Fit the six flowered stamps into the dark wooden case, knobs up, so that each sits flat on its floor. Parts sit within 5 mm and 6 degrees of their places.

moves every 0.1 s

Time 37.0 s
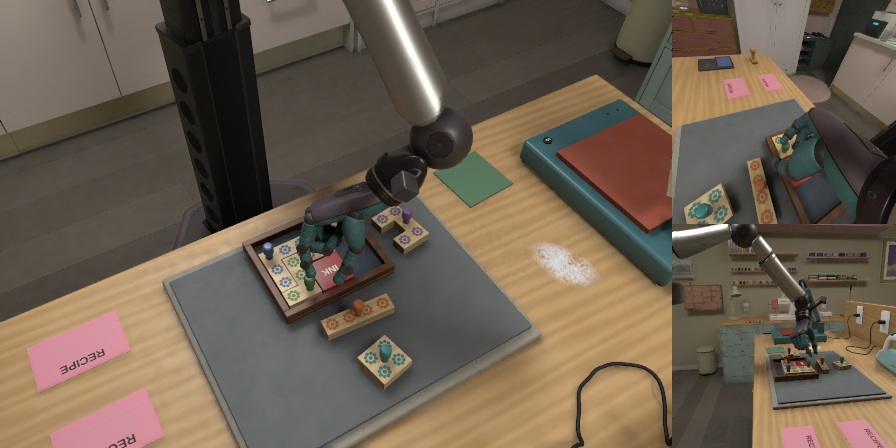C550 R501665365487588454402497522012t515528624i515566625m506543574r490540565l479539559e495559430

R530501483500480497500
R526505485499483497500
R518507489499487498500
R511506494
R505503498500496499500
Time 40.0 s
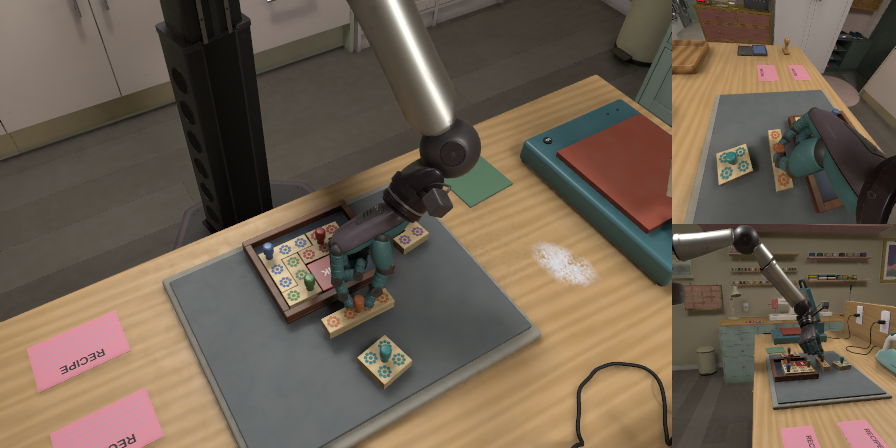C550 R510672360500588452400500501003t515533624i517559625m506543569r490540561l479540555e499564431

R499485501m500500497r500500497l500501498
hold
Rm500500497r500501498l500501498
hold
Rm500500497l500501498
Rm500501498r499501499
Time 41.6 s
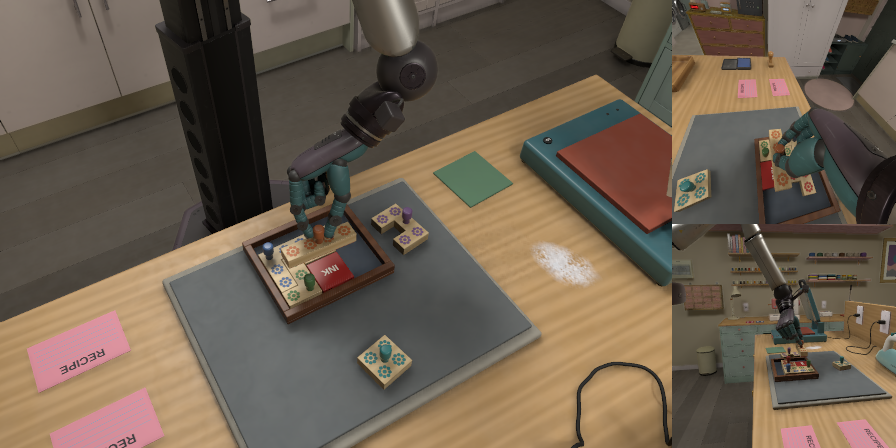C550 R495656379500588452400500501003t516534624i516559625m506545562r490542556l478542551e493537437

R465506546
R469512540501500500500
R476517531
R483520521
R490521512
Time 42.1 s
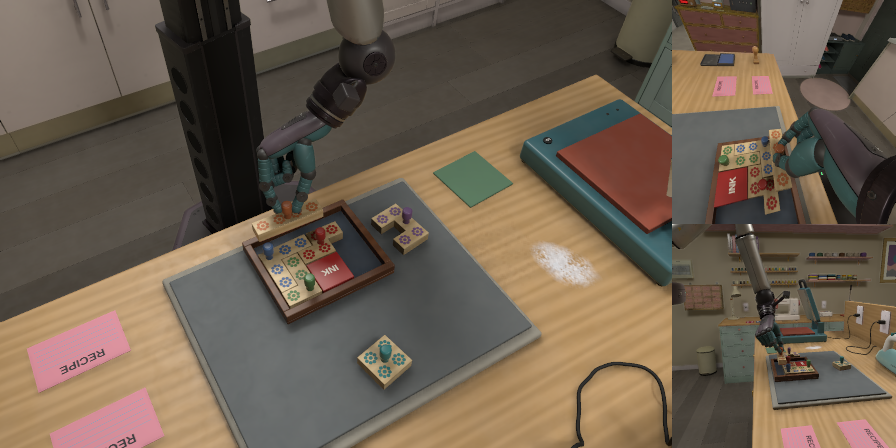C550 R485662393500588453400500501003t516534624i516559625m506545562r490542556l478542551e492534438

R495519506
R498514503
R499508501
hold
hold
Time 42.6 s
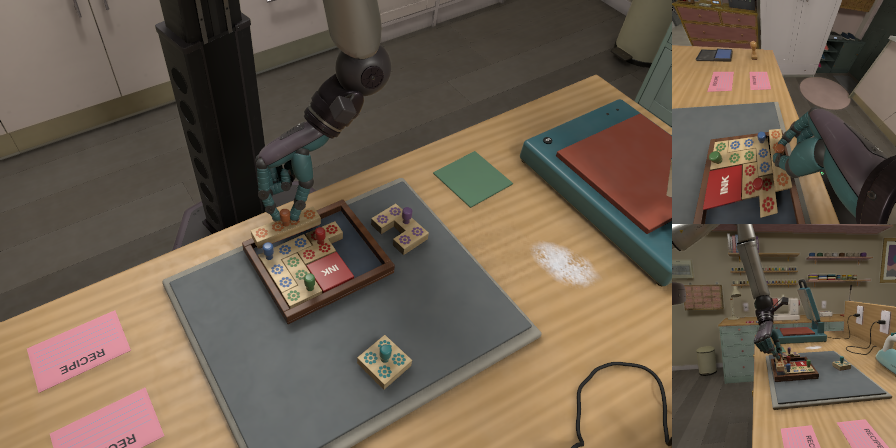C550 R484667394500588453400500501003t516534624i516559625m506545562r490542556l478542551e494538437

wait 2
R500500501500498500500
R500501501500496499500
R499503502
R499504501
R499506501
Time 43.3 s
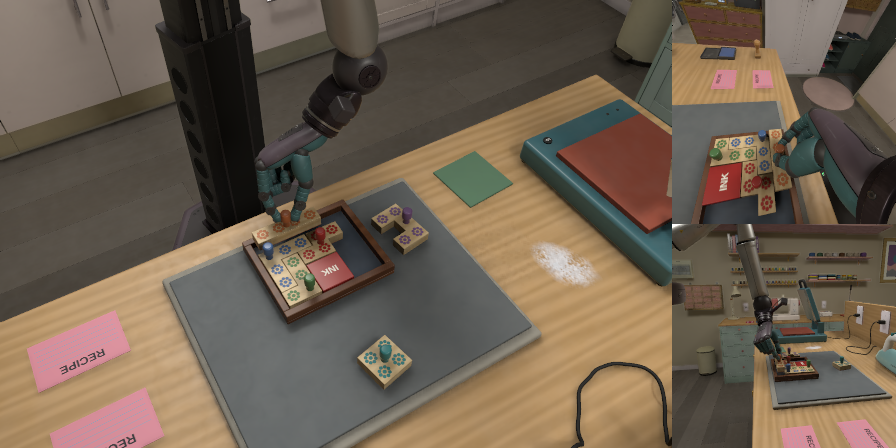C550 R484668394502588453400501498003t516534624i516559625m506545562r490542556l478542551e494539437

R499506500
R499506500
R499506500
R498506500
R497507500
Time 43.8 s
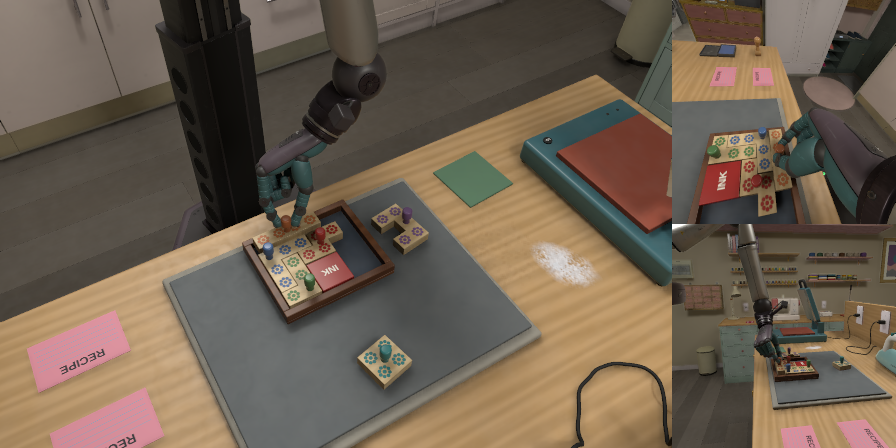C550 R484670394502588453400501497003t516534624i516559625m506545562r490542556l478542551e495541436

R497506500
R498506500
R499504500
hold
hold
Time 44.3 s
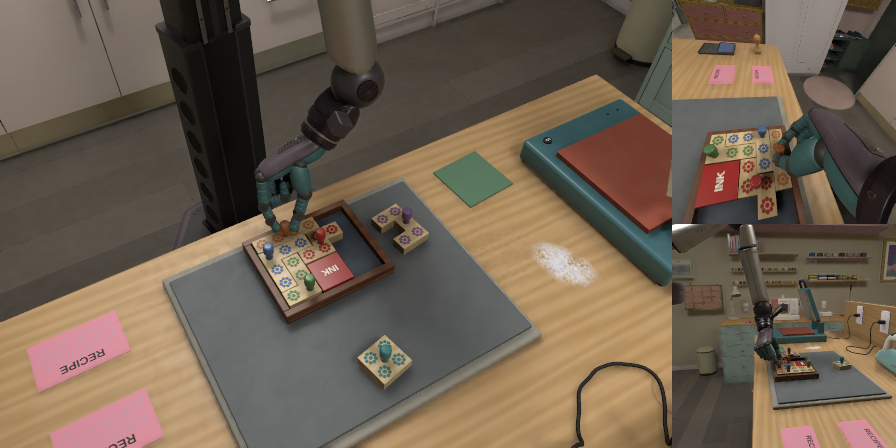C550 R483673394502588453400501498003t516534624i516559625m506545562r490542556l478542551e495544435

R499500501
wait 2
Rt501505499i500495499r500501500
Rt500501500i500499500r500500499
Rt500498500i500502500r500499500
Rt500496500i500504500r500499500
Rt500494500i500506500m500500502r500499502l500499501
Ri499505500m500499505r500499505l501498503
Rt499498500m500498508l501498506
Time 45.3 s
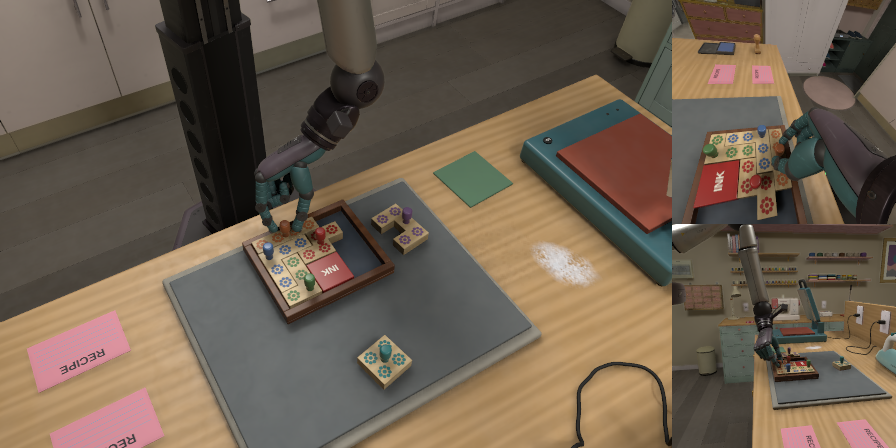C550 R483673394502588453400501497012t516528625i516565626m506545564r490541558l478541552e495544435

Rm500499507
R499496500r500500502
R500488499m500500502r500500502l500500502
R503480495500498500500m500500502r500500502l500500502
R508476488500497500500m500500502r500500502
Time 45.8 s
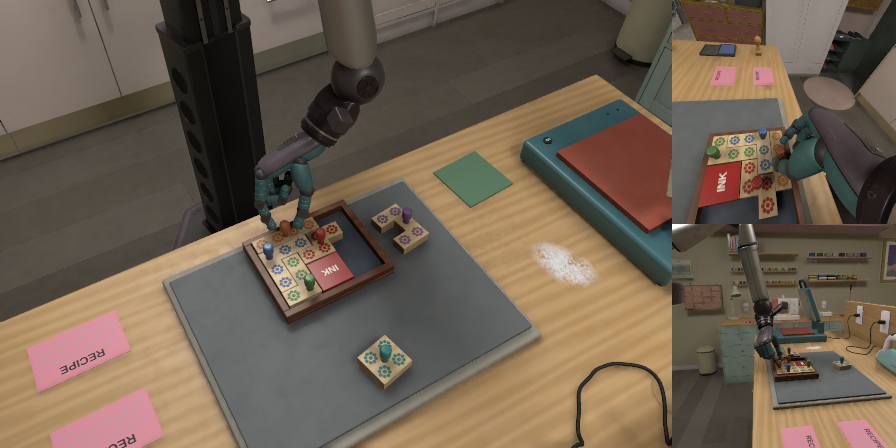C550 R484670393502588453400501497012t515528625i516566626m507544572r490540563l479539558e495541436

R515477477500494500500m500500502r500500502
R523481465499492500500m500500502r500500502l500500501
R529487455499489500500r500500502
R534493449498486500500
R536498446498483500500
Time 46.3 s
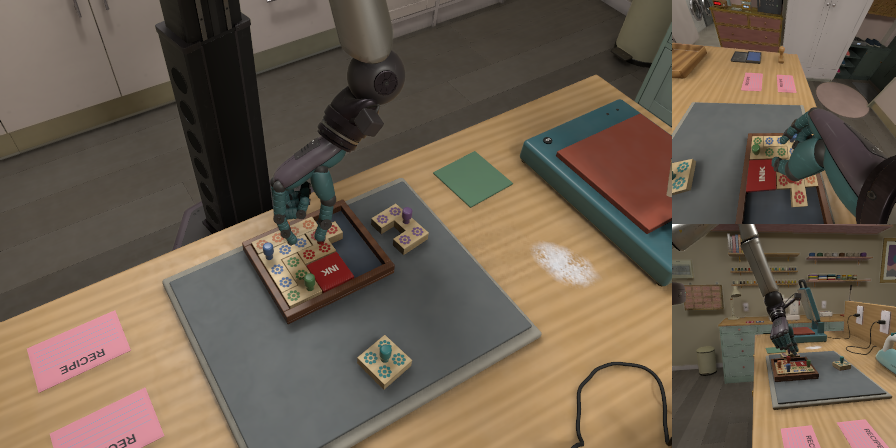C550 R494663378508588453401501484012t515528625i516566626m507543574r490540566l478539559e493539436

R536502445498481499500
R536504444498481499500
R536507444498482499500
R535508446498484500500
R532509451498487500500
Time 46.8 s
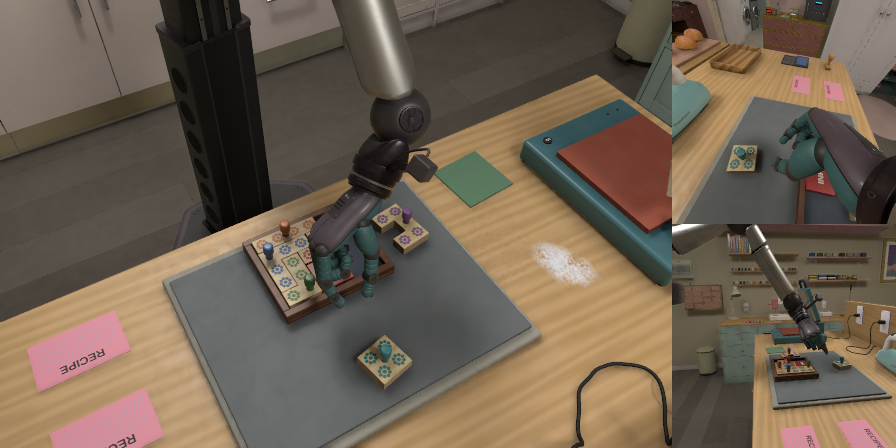C550 R510665354520587455409500459012t515528625i516566626m507543574r490540566l478539559e493550432

R527508460498489499500
R519507471
R511505482499495499500
R505503492
hold
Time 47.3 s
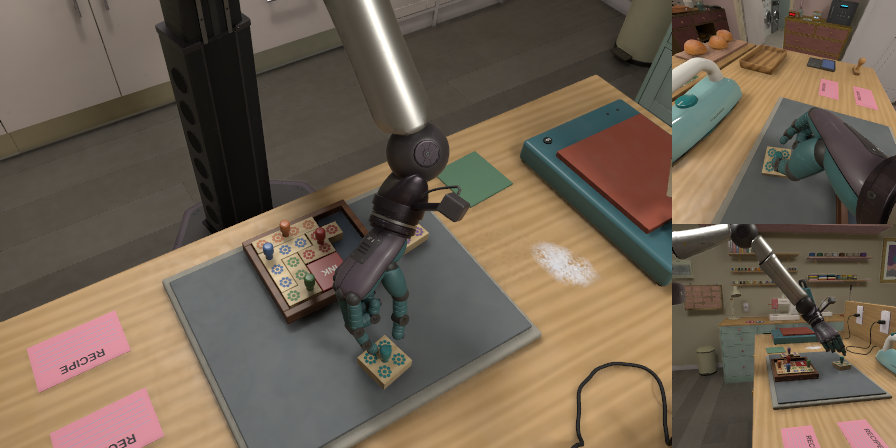C550 R518668342526586456414500450012t515528625i516566626m507543574r490540566l478539559e493560429

hold
hold
R500504501
R500509501
R500514501
R500515501
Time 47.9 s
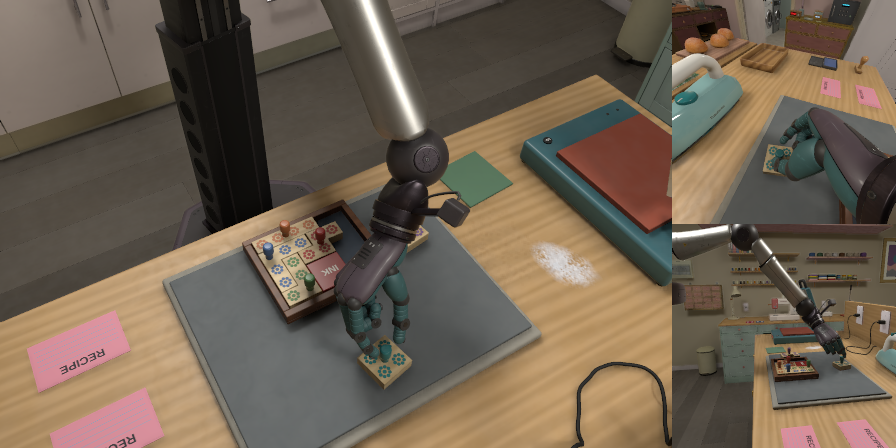C550 R519671342526586456414500450012t515528625i516566626m507543574r490540566l478539559e493562429

R499514501
R499510501
R499506501
hold
hold
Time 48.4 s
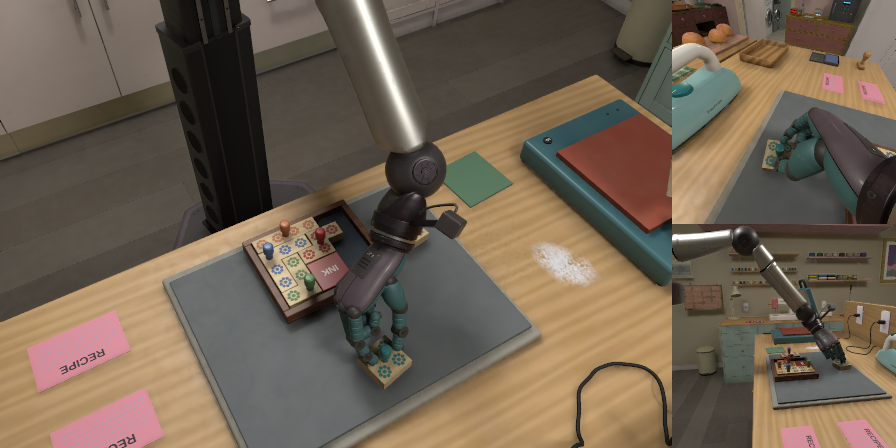C550 R519675342526586456414500450012t515528625i516566626m507543574r490540566l478539559e494566429

Rt500506500i500494500
hold
Rt500506500i500494500
Rt500506500i500493500
Rt500502499i500497499
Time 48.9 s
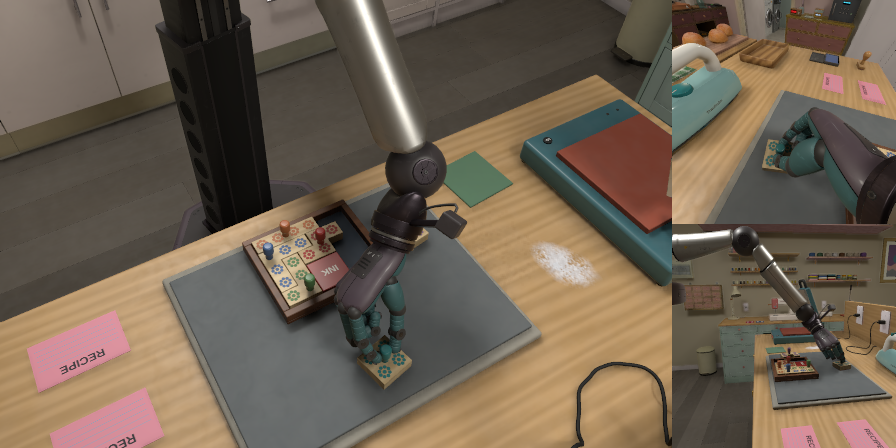C550 R519675342526586456414500450004t515533625i515561626m507544574r490540566l478539559e494566429

Rt500506498i501494498m500500499r500500499
Rt501510496i502490496m500500497r500500497l501500497
hold
R499498501t501510497m500500497r500500497
R499494501i501490497m500500497r500500497l501500498
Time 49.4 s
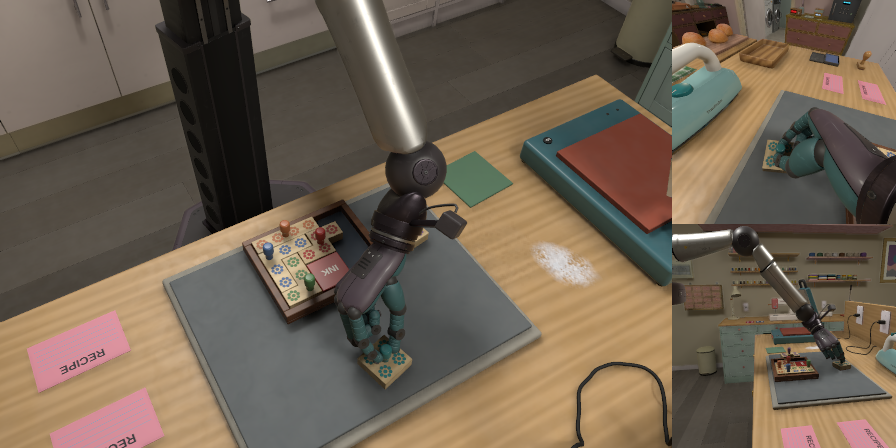C550 R519675342526586456414500450003t515534624i516559626m507544571r490540563l479539557e494566429

R499490501m500500497l500500498
R500484501m500500497r500500497l500500498
R500482501m500500497r500500497l500500498
R500485501
R499491501m500500497r500501498l500501498
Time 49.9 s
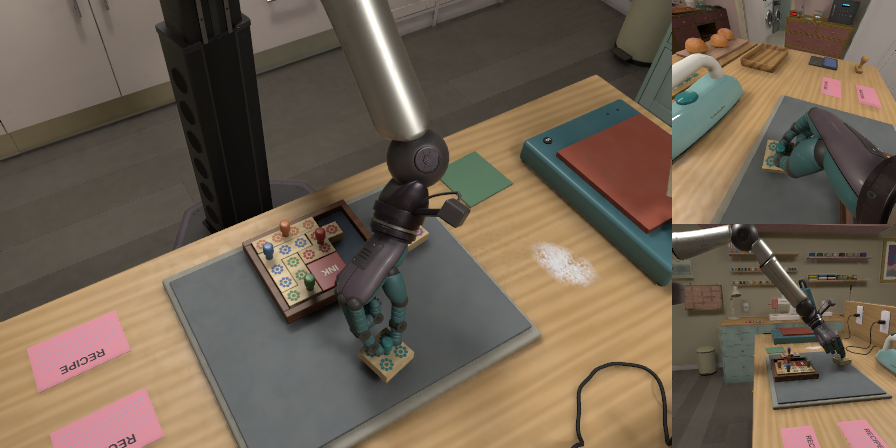C550 R519670342526586456414500450003t515534624i516559626m507544567r491540559l479540554e493561429

hold
Rm500500497r499501498l500501498
hold
hold
R498497506500501500500m500501499r500502499l500501499e504497502
R497495512499502500500e507491505
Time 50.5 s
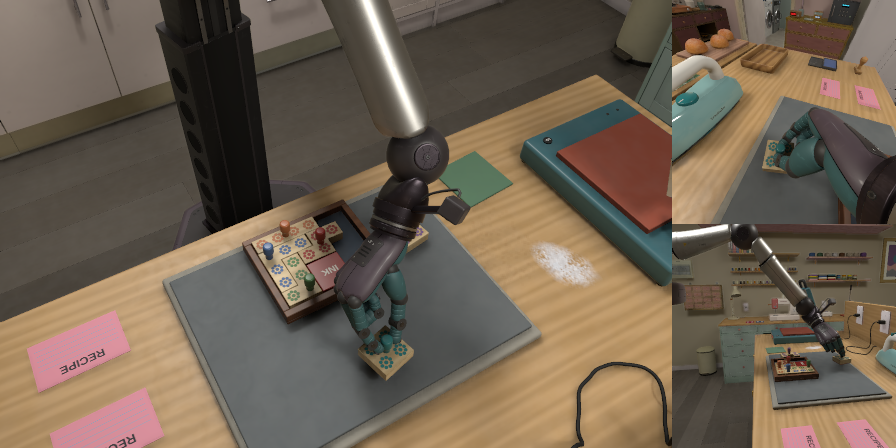C550 R518669342526586456414500450003t515534624i516559626m507544563r490541556l478541551e493561429

R496493525499504500500
R494492537500505500500
R492492549500507501500
R490492557500509501500
R489494561500511501500
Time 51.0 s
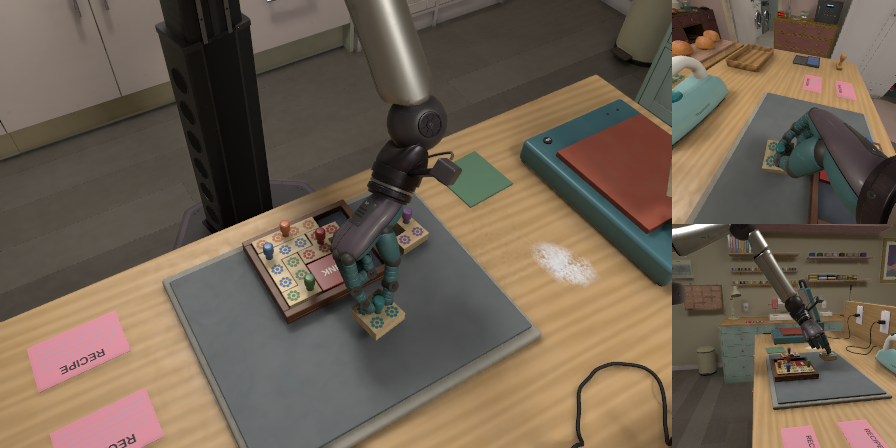C550 R516666358522586454410500457003t515534624i516559626m507545563r490543556l478542551e498550434

R489495562500511500500
R490499558500510500500
R491502551500508501500
R493505538501506501500
R495505526501504501500
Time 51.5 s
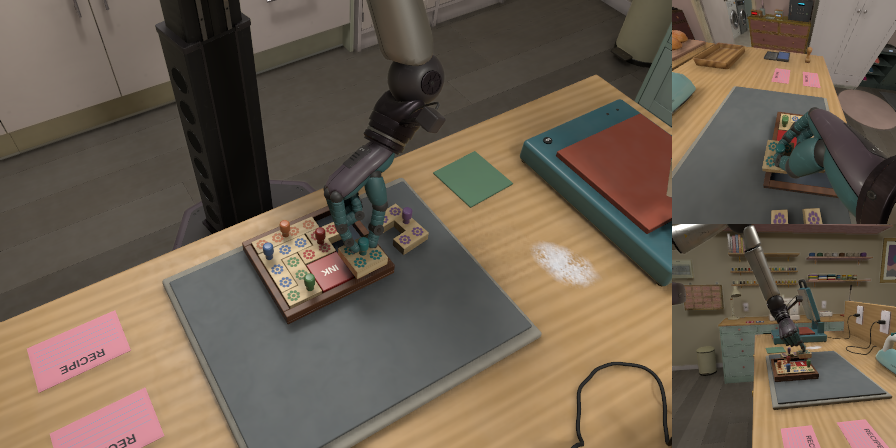C550 R512666380515586451405499469003t515534624i516559626m507545563r490543556l478542551e502543439

R497504514
R498502507500501500500
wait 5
R499500500
hold
hold
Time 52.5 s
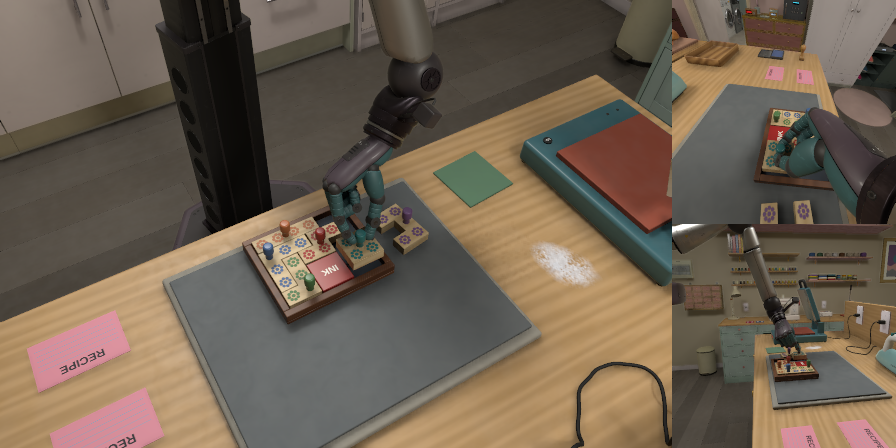C550 R511667384514586451404499471003t515534624i516559626m507545563r490543556l478542551e503544440

R500500500
R500502500
R500504500
R499505500
R499505500
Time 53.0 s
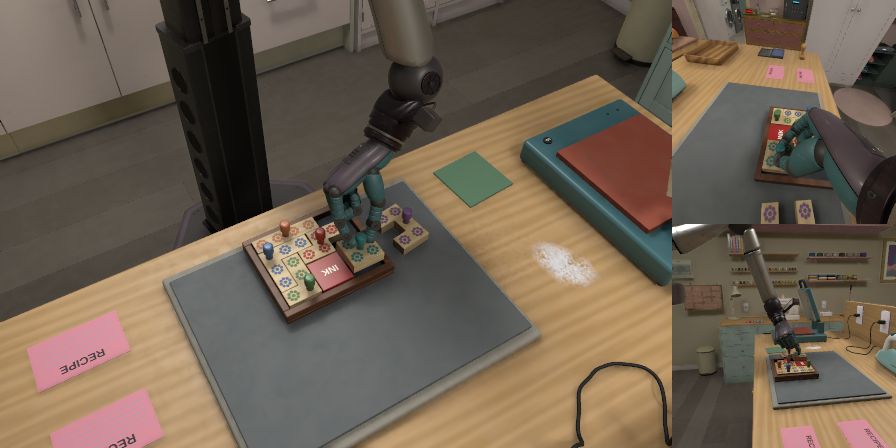C550 R512669384514586451404499471003t515534624i516559626m507545563r490543556l478542551e504545440

R499506500
R499506501
R499506500
R500505500
R500505499
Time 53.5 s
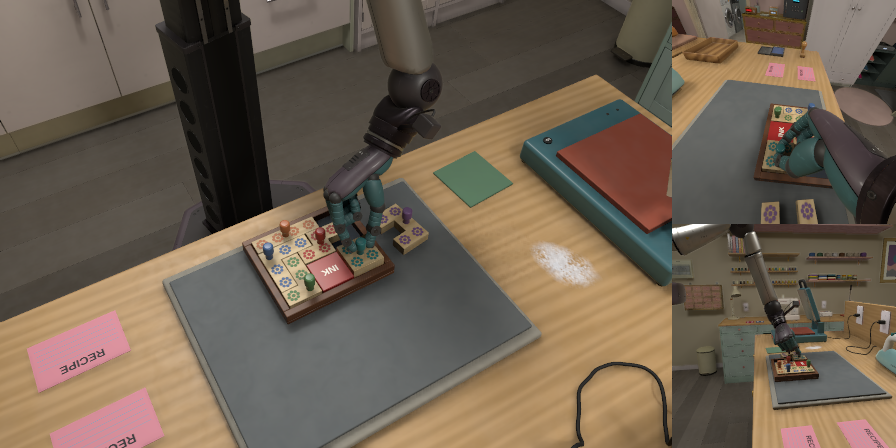C550 R512671384514586451404499471003t515534624i516559626m507545563r490543556l478542551e504547439

R500505499
R500506499
hold
R499503500
R499499501
hold
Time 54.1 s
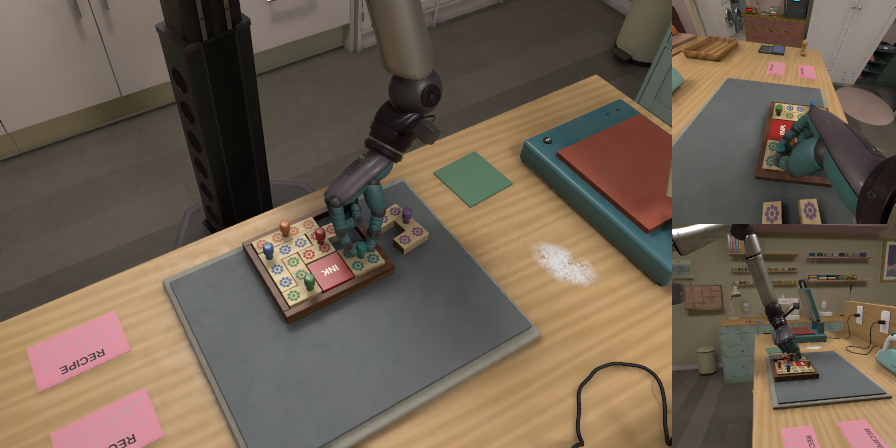C550 R512673383514586451404499471003t515534624i516559626m507545563r490543556l478542551e505550439

hold
Rt502510498
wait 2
R499500500t502509497i502491497
Rt501504499i501496499
Rt500499500i500501500
Rt500497500i499503500
Rt500495500i499504500
Rt500494500i499506500m500500502r500498502l500499501
Rt500496500i500504500m500500504r500498506l501498505
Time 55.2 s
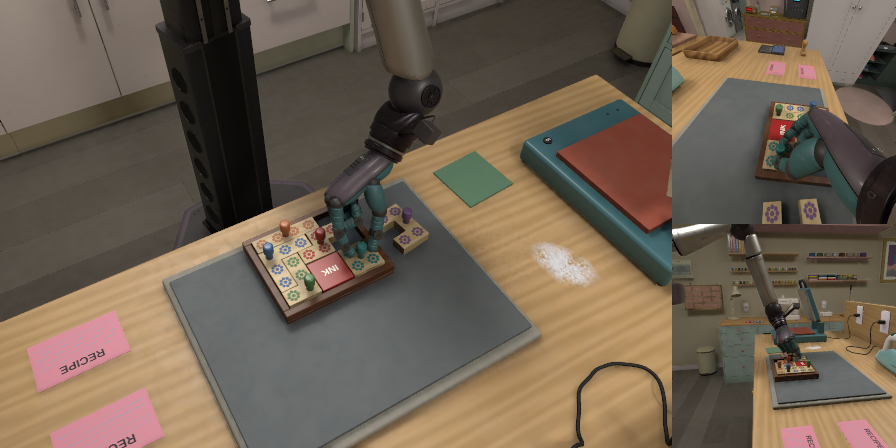C550 R512673383514586451404499471010t515529625i515564626m507545563r490542556l478542551e505550438

Rm500499505r500500505l500499504
Rm499499508r500499503l500499503
Rr500500502l501498503
Rm499500505r500500502l501498503
R500493501r500500502
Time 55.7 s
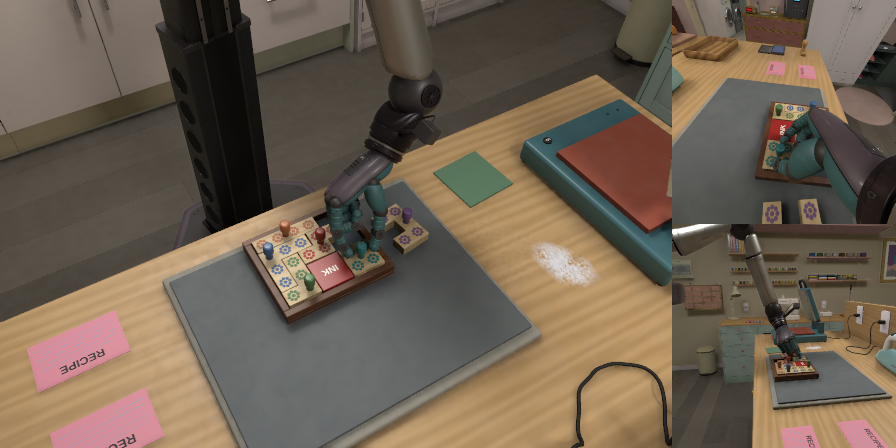C550 R512673383514586451404499471013t515527625i515566626m506544572r490541562l479538557e505549438

R500486502500499499500m500500502r500500502
R505479506501497500500r500500502l500501501
R510478512502494500500r500500502
R521482522503490501500r500500502l500501501
R530489531503485501500l500500501
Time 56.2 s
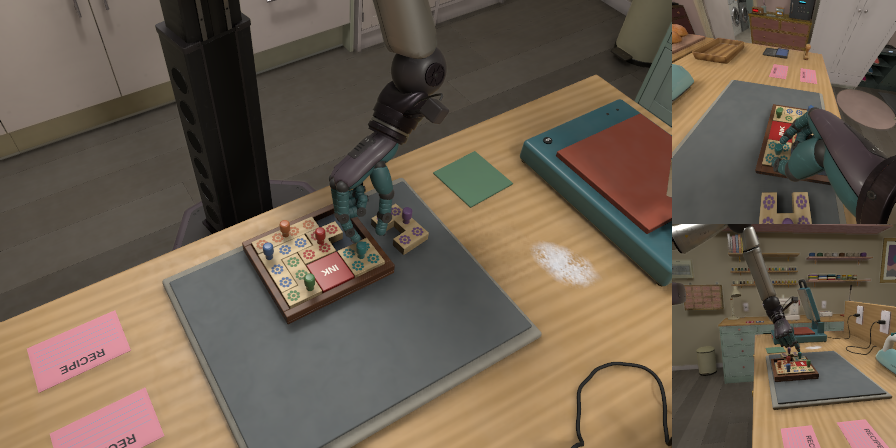C550 R515666386517587453406499465013t515527625i515566626m506544574r490541565l479539559e504542441

R534497536504483501500
R534503536504483501500
R527506530504486501500
R520507521503490501500
R510505512502494501500
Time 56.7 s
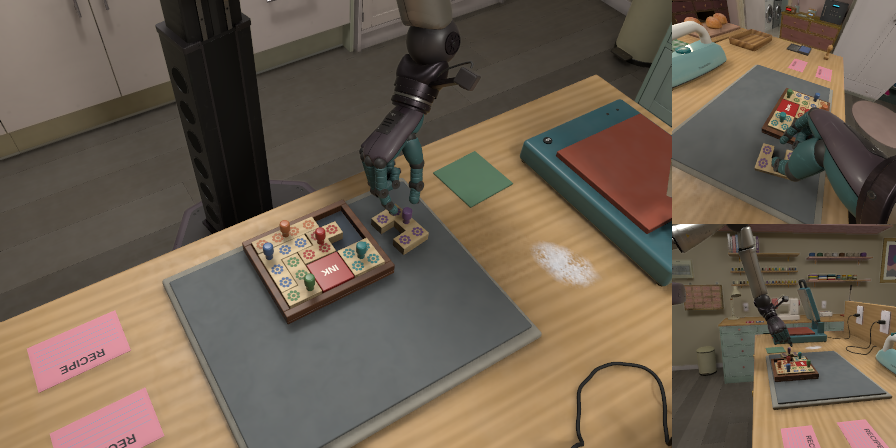C550 R529667400524590463416500446013t515527625i515566626m506544574r490541566l478539559e510540447

hold
R501500502
R499500501
hold
hold
R499505500
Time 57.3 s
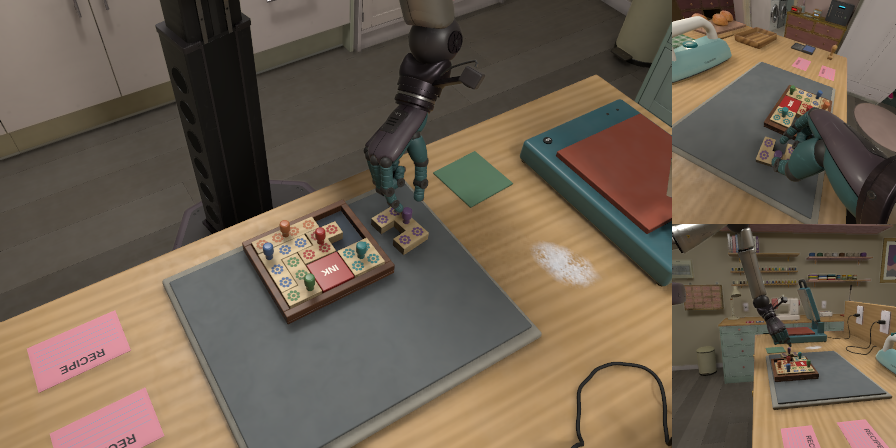C550 R530668402525590464417500444013t515527625i515566626m506544574r490541566l478539559e510541447

R499510500
R499514500
R498515500
R498513500
R499510500
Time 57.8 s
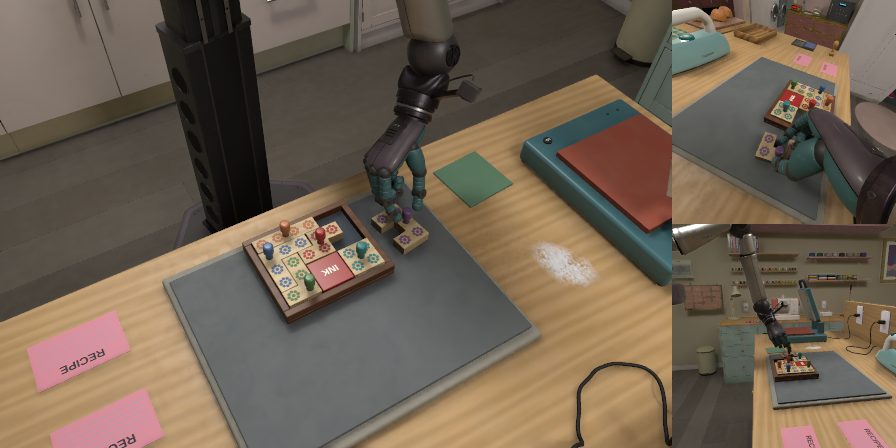C550 R530674401524590464417500444013t515527625i515566626m506544574r490541566l478539559e512545446

R499505500
R499502501
hold
Rt500506500i500494500
hold
Rt500506500i500493500
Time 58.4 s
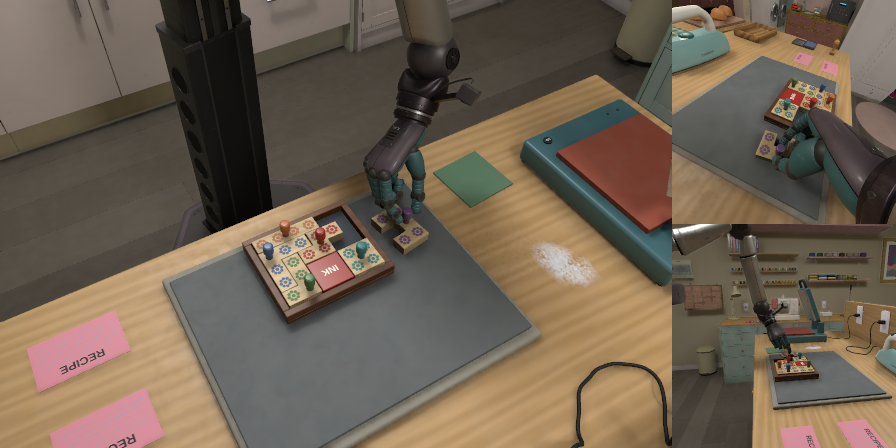C550 R530675401525590464417500444009t515530625i515564626m506544574r490541566l478539559e513547446

Rt500506500i501493500
Rt500501499i500497499
R499500500t500505498i501494498m500500499
Rt501510496i502490496m500500497r500500497l501500498
Rt501511497
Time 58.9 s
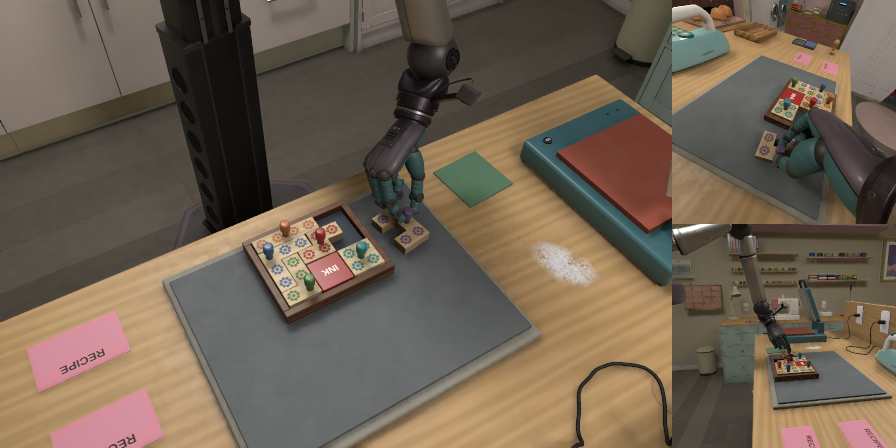C550 R530675401525590464417500444004t515533624i516559626m506544573r490541565l479539559e513547446

R499498500i501491497m500500497l501501497
R499495500m500500497r500500497l501501497
R499490500m500500497
R498485501m500500497r500500497l500500498
R498481501m500500497r500500497l500500498
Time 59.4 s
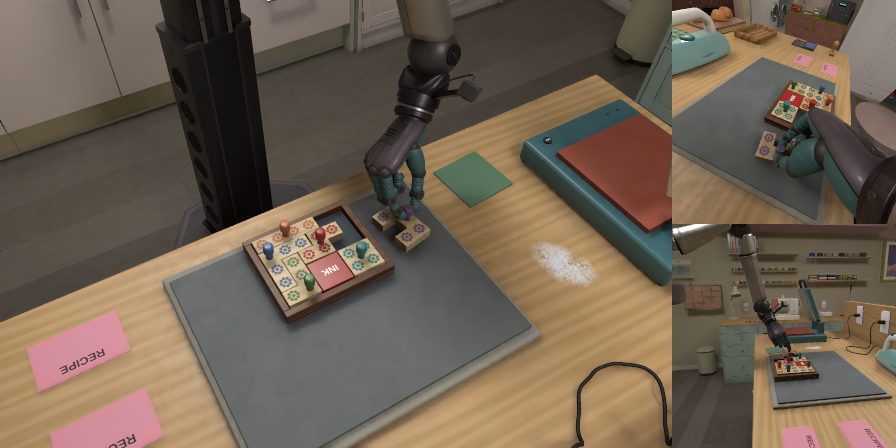C550 R530673401525590464417500444003t515533624i516559626m506544569r490541561l479540555e512545446

R499485500
R499491500m500500497r500501497l500501498
hold
hold
Rm500500497r499501498l500501499
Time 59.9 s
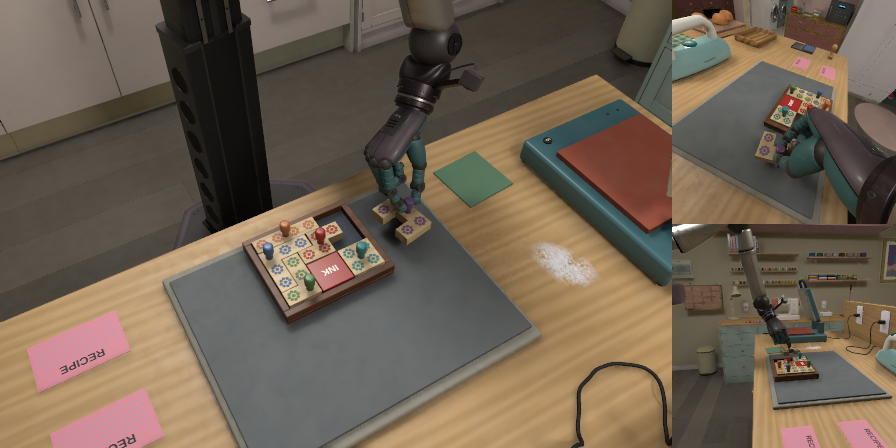C550 R530669401525590464417500444003t515533624i516559626m506544565r491542557l479541552e511541447

hold
R497496500
R494491500499501499500
R487484499499502499500
R479477499500504500500
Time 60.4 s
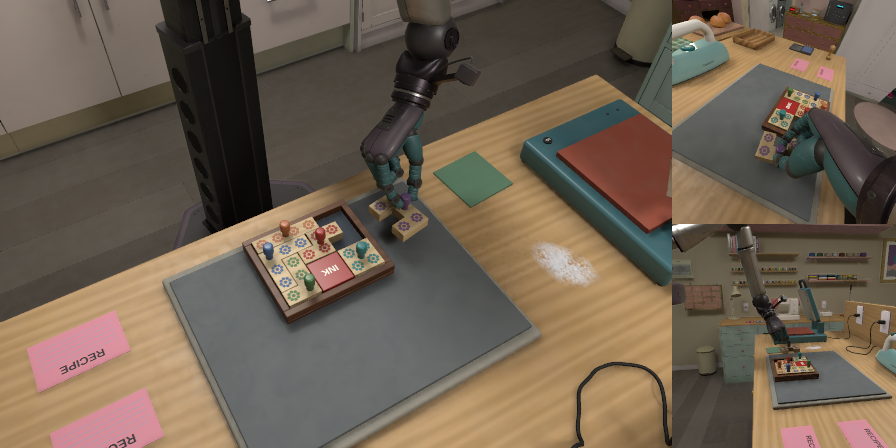C550 R528666401525590463417500445003t515533624i516559626m506544563r490542556l478541552e510539447

R471474497500506500500
R465475497500508501500
R462483496500509501500
R461493497500509501500
R465505497500508500500
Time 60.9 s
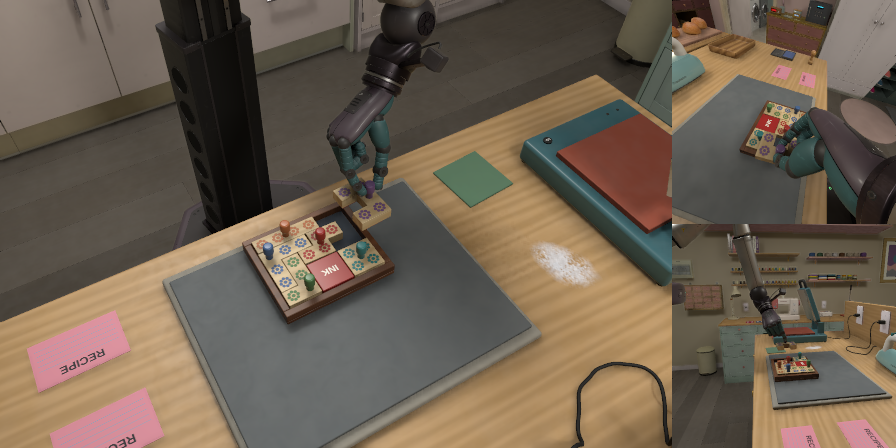C550 R513659400519590461411499455003t515533624i516559626m506544563r490542556l478541552e502531447

R472515498500506500500
R480521498500504500500
R488522499
R495517500
hold
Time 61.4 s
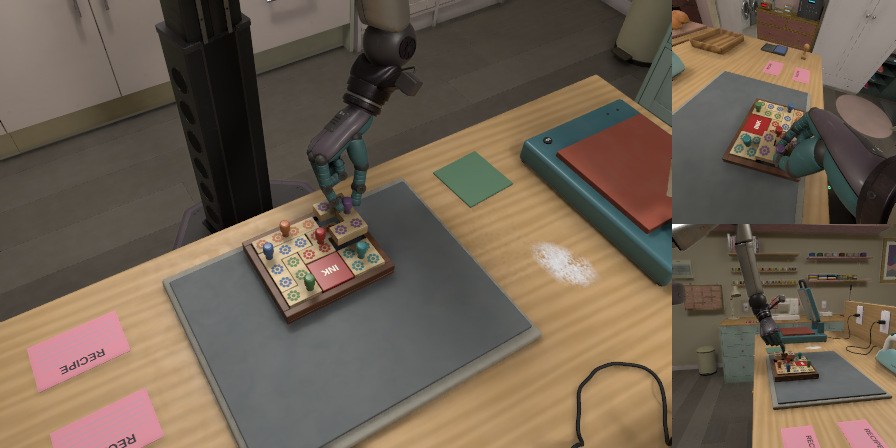C550 R507666399518590460409499459003t515533624i516559626m506544563r490542556l478541552e503536443

R499503501
hold
hold
R499501501
R499503501
R499504501499501500500
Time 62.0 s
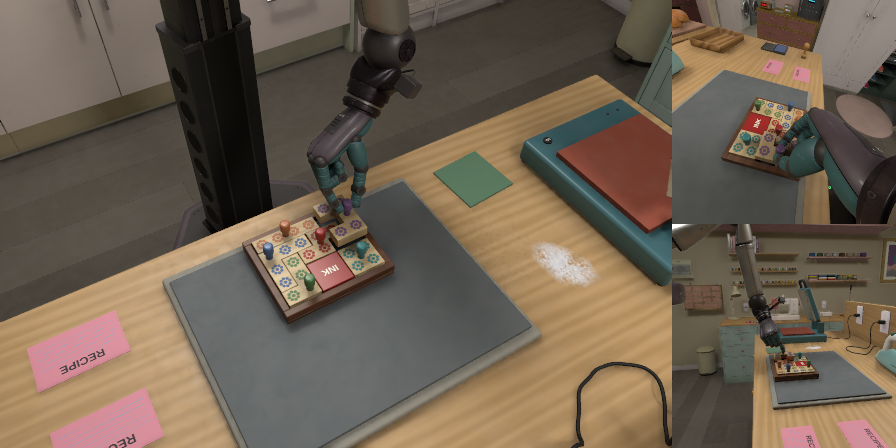C550 R507667399518590460409499459003t515533624i516559626m506544563r490542556l478541552e503538443

R499505500
R499505501
R499506501
R499506501
R499505500
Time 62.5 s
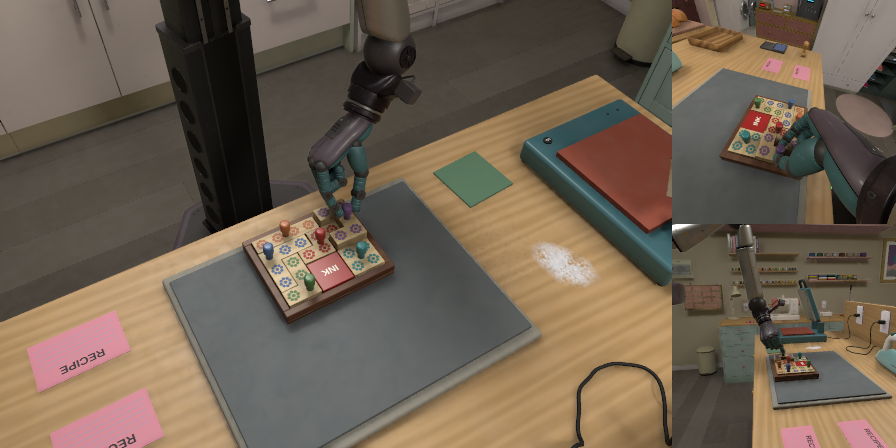C550 R507670399517590459409499460003t515533624i516559626m506544563r490542556l478541552e504540442

R499505500
R499505500
R498506500
R498506500
R498505500
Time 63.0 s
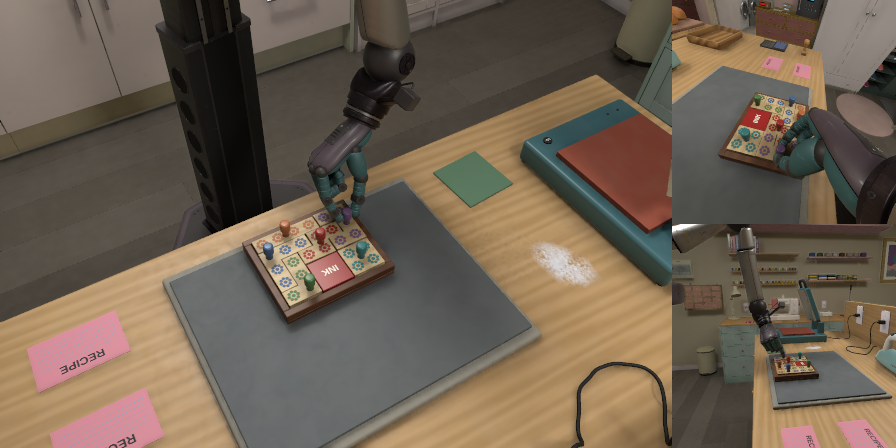C550 R507672399517590459408499460003t515533624i516559626m506544563r490542556l478541552e505543442

hold
hold
R499499501
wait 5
Rt501506498i501494498r500501500
Rt500502500i500499500r500501500
Rt500498500i500501500r500499500
Rt500496500i500503500r500499500
Rt500494500i499506500m500500501r500499501l500500501
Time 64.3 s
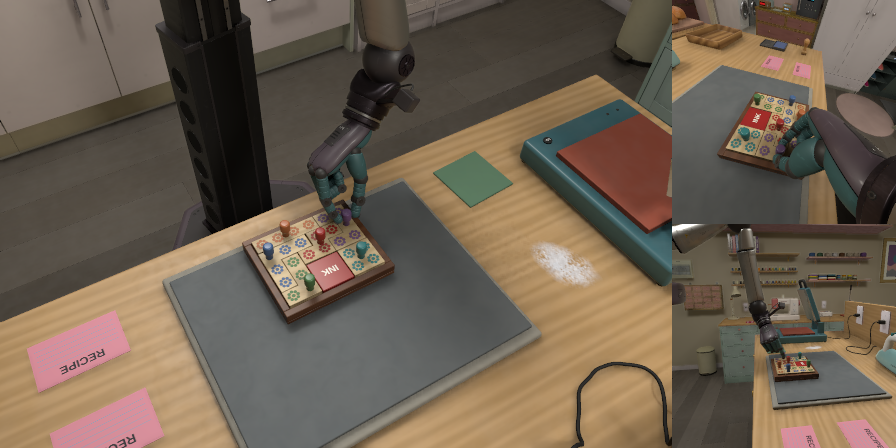C550 R507673399517590459408499460006t515531624i516561626m506544563r490542556l478541552e505543441

Rt500495500i499506500m500500504r500498503
Rt500498500m500499504r500499506l501498505
Ri500501500m500499507l500499504
R499498500m500500505r500500503
R499493500m500500504r500500502l500500502
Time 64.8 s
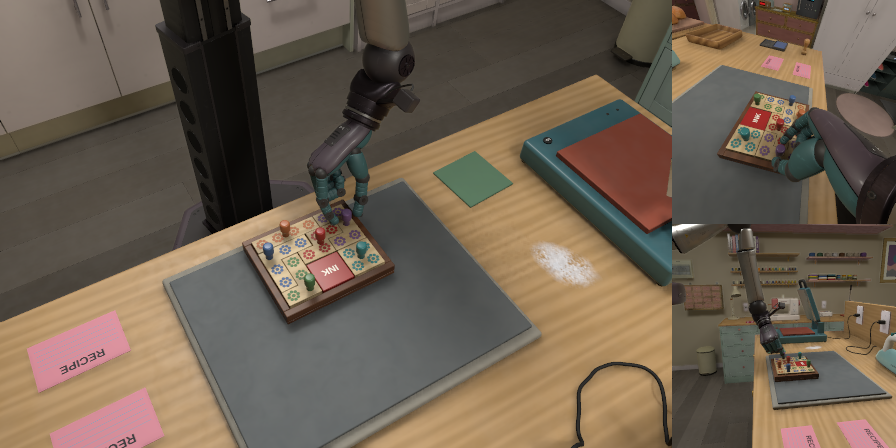C550 R507673399517590459408499460012t515527624i515567626m506543568r490540562l478540556e505543441

R499485501m500500502r500500502
R500474502m500500502r500500502l500500502
R501465505t500492500i500507500m500500502r500500502l500500502
R504458512i500508500m500500502r500500502
R507456518m500500502
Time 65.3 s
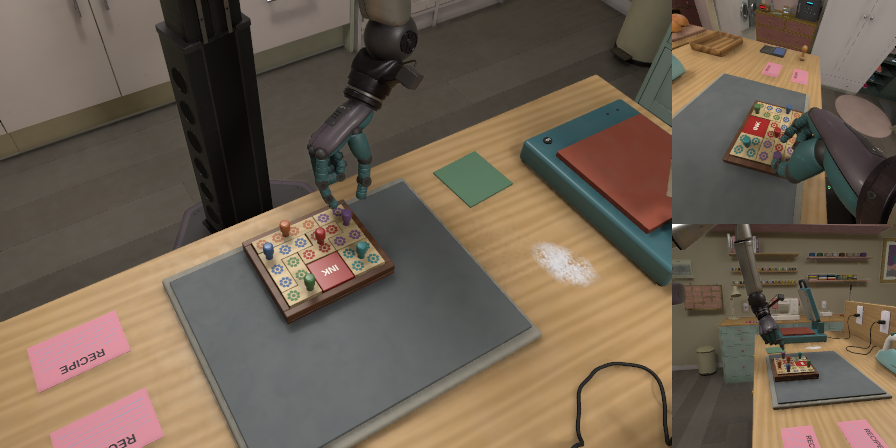C550 R507662400517590459408499460020t515522624i515571626m507543573r490540565l478540559e502533445

R508461521l501499501
R507470519
R504482513
hold
hold
